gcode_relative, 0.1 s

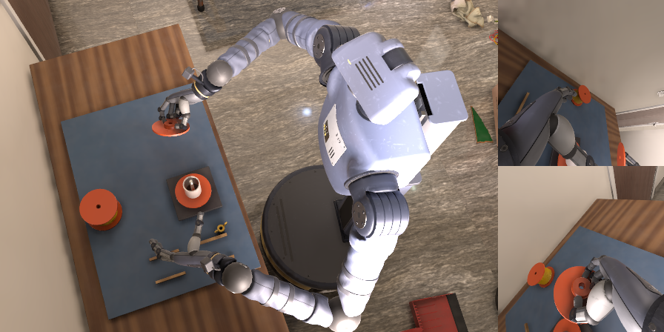R 538 -185 965, 43 76 -48, 66 -63 -40, 23, tips 17 21 107, 17 72 108, 6 45 63, -10 43 56, -22 42 51. L 547 133 1025, 20 -97 -15, -89 -24 40, 96, tips 15 29 114, 21 -122 114, 4 -123 115, -13 -124 111, -29 -120 90. Base. Camera 430 505 2355, -7 -36 -93, -99 16 1

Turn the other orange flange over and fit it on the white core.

T1 G91 G1 X2.0 Y13.4 Z5.5 A3.9 B-0.9 C1.1 S7.5
T2 G91 G1 X3.1 Y-9.6 Z1.8 A-3.6 B0.3 C-0.3 S96.0
